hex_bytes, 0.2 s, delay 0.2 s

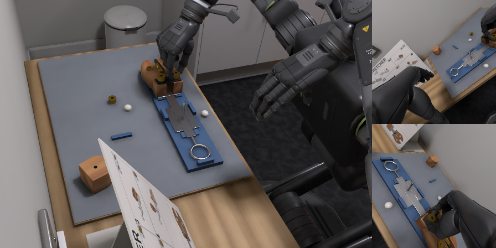R 31 626 827, 1 100 0, -69 0 -72, 6, tips 15 32 124, 15 62 125, 7 45 63, -10 42 56, -22 42 51. L 238 509 597, 0 100 0, 95 0 30, 96, tips 15 12 123, 21 -106 124, 4 -106 125, -13 -107 122, -28 -104 102. Camera 718, 6 70 71, 100 -9 0

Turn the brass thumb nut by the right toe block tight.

8018037FB7F380FC77FFF800800800800800800800800800800800800800800800800800800800800800000800800800800800800800800800800800800800800800
